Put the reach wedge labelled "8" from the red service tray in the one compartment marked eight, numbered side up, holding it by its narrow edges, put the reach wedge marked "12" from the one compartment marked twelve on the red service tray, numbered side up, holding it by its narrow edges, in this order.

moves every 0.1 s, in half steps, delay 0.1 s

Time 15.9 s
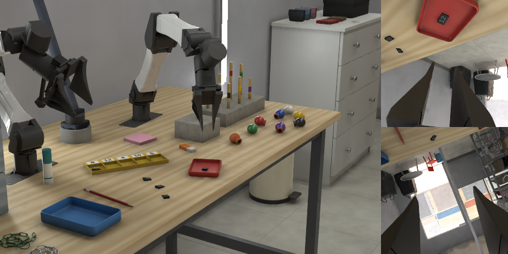C516 R430602645582551472542481589075 L512627678505581441600500509028

hold
hold
hold
hold
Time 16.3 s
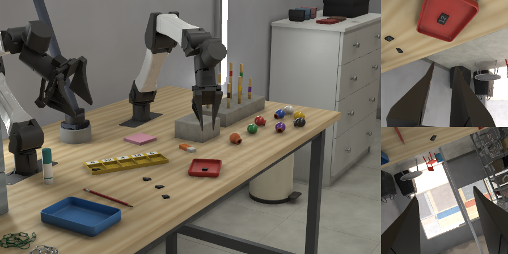C516 R430602645582551472542481589075 L512627678505581441600500509028

hold
hold
hold
hold
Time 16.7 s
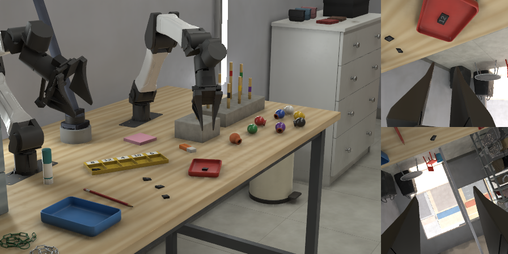C516 R430602645582551472542481589075 L512627678505581441600500509028

done
